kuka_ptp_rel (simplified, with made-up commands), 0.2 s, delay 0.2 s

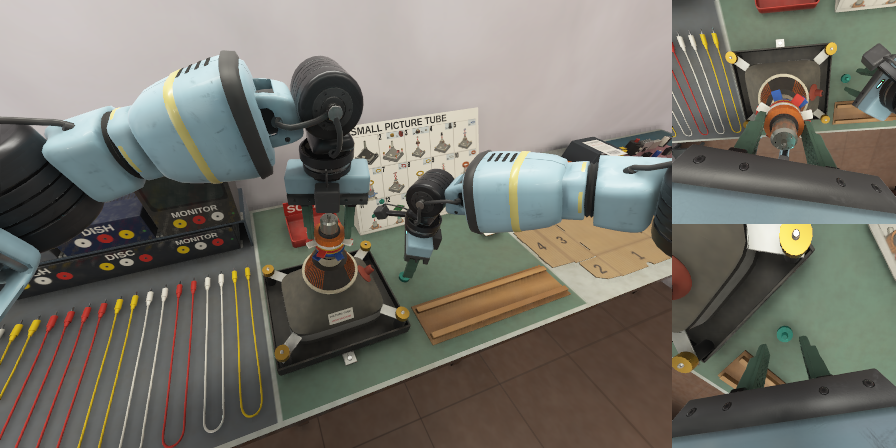R joints 123 25 -121 81 -78 64 -28, 569 -175 58, -1 0 -100, 98 -20 -1, 43. L joints 121 13 -83 88 -86 98 -104, 497 9 247, 0 0 -100, 0 -100 0, 50. Torso joints 407. Base. Head 0 44. Camera 195 -1 556, 72 0 -70, -1 -100 0

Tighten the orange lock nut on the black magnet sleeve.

L: PTP_REL {A1 0.01, A2 -0.01, A3 0.00, A4 -0.01, A5 0.01, A6 0.00, A7 0.07}
L: GRIP(65.4)
